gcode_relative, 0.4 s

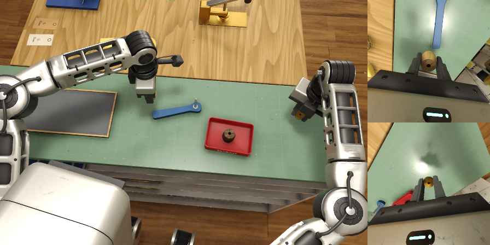R 561 -362 96, 0 0 -100, -35 -94 0, 23. L 510 74 104, -1 1 -100, -96 -27 1, 36. Base. Camera 140 -127 843, 38 10 -92, 26 -97 0

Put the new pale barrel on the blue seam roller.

T1 G91 G1 X0.0 Y0.0 Z0.0 A0.0 B0.0 C0.0 S0.0
T2 G91 G1 X7.4 Y-38.3 Z-6.6 A0.0 B-0.1 C-4.0 S0.2
